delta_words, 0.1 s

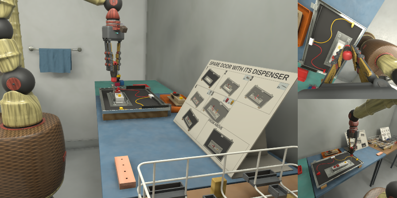R -162 115 1043, 0 100 0, -71 0 -70, 30. Camera 301, 1 25 97, 100 -2 0

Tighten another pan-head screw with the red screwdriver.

R left 1 down 1 away 1 cw 22 close 30
